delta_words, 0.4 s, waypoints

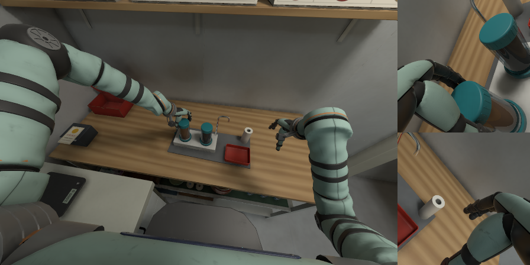R 290 413 297, 0 100 0, 10 0 99, 81, tips 13 -10 103, 18 89 104, 3 90 105. L -78 498 444, 0 100 0, -72 0 -70, 68, tips 13 1 105, 17 -79 105, 4 -80 105. Base. Head 6 50. Camera 667, 0 79 61, 100 0 0

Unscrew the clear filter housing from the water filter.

R right 1 tipaway 0 L up 1 away 1 cw 49 open 1t500500500i500500500m500500500 B500500500
